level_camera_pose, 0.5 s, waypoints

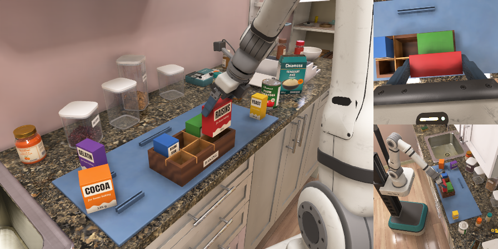R 79 336 718, -37 87 33, 66 0 75, 92. Camera 503, -1 48 88, 100 2 0
R520584429463587533566500575092

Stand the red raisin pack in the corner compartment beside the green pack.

R520599429463587533567500574090
